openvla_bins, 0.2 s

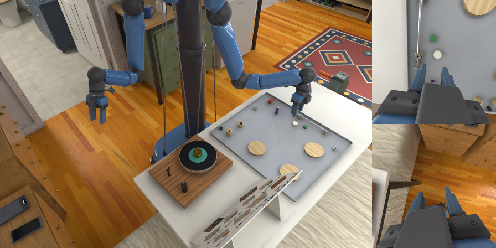R -430 -23 1308, -11 89 45, -90 -28 34, 50. L 580 -71 1400, 8 70 71, -79 48 -38, 37. Base. Camera 1109, -6 -68 -73

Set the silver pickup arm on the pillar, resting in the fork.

128 128 128 128 128 128 136 151 121 144 129 118 123 101 128 128 128
